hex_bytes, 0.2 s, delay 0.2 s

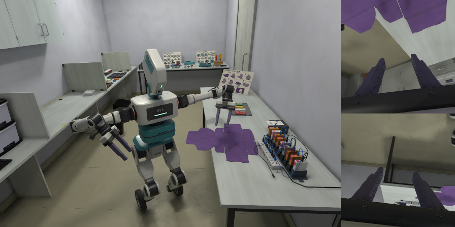R -278 647 934, 57 82 -8, 15 0 99, 70. L 315 648 1226, -27 82 -51, 88 0 -48, 62. Base. Camera 860, -2 40 91, 100 6 0

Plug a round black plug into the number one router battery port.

8047FF7FB8008008007467FF7F580B800800800849800800695
